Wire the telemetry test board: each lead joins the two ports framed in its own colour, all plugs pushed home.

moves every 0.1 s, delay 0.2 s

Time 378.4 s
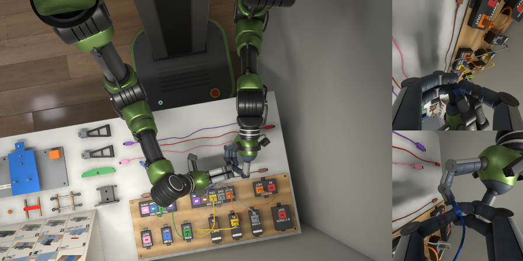C586 R523815247593526527524403510000t500493629i512509631m488498628e442812308 L524820248472575440536451421003t500510627i512493627m488487630e538816377

Rt500507497 Lt500496499
hold
Li500500501
Rt500505498i500486490m500498498 Lt500497498m500507497
Rt500502499i500495497m500499499 Lt500497499i500499501
Rt500499500i500501500m500501500 Lt500498499m500506498
Rt500498500i500502500m500502500
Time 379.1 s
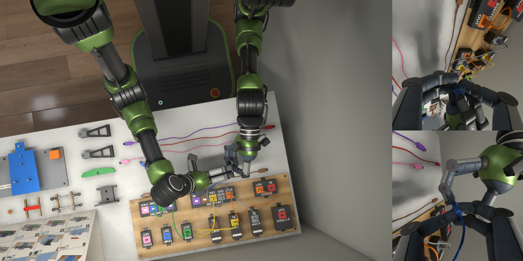C586 R523815247593526526524403510000t500493629i512509631m488499628e442812308 L524820248472575440536451421003t500510628i512493628m488487631e538816377

Rt500496500i500504500m500503500
Rt500495500i500504500m500505500 Lt500498499
Rt500494500i500507499m500512501 Li500499500m500505497
Ri500503499m500512502
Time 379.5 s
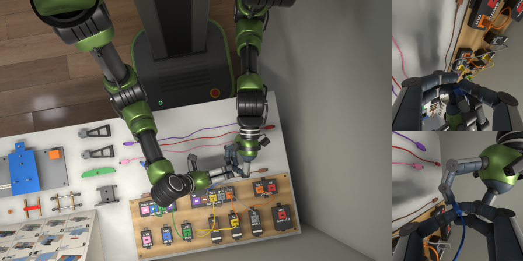C586 R523815247593526526524403510000t500491629i512512632m488500628e442812308 L524819248472575440536451421004t500511629i512492629m488488631e538816377

Ri500500499 Lt500498499
Rm500505502
Rm500503501
hold
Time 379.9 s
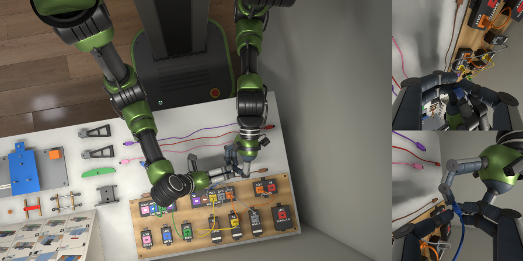C586 R523815247593526526524403510012t500485629i512516631m488512629e442812308 L524820248472575440536451421004t500511629i512492629m488488631e538816377

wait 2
R498500501503504497500
R497500501505508494500
R497500502507510493500
R497500502506509494500
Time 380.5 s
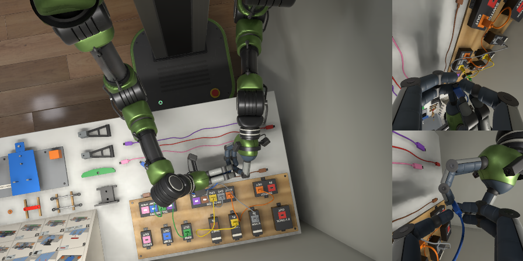C586 R523815247593525526524403509013t500485629i512515630m488514630e442812308 L524820248472575440536451421004t500511629i512492629m488488631e538816377

R498500501504506496500
hold
hold
Rt500504500i500496500m500496500
